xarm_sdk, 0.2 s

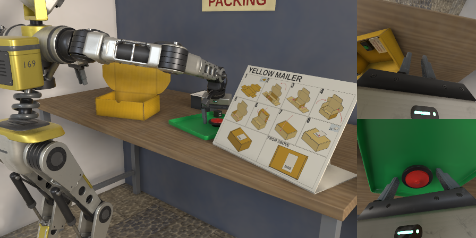R 456 -510 20, 26 5 -97, -18 98 0, 96. L 358 139 139, 20 -6 -98, 27 96 0, 26. Base. Camera -771 -1086 438, 81 51 -29, 53 -85 -1
right.set_servo_cartesian([456.5, -510.4, 19.6, -179.9, 15.1, -169.3])
right.set_gripper_position(742)
left.set_servo_cartesian([358.0, 138.7, 138.8, -179.9, 12.0, 164.6])
left.set_gripper_position(204)
base.move(0.0, 0.0, 0.0)

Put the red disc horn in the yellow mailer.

right.set_servo_cartesian([456.6, -510.3, 19.8, -179.9, 15.1, -169.3])
right.set_gripper_position(526)
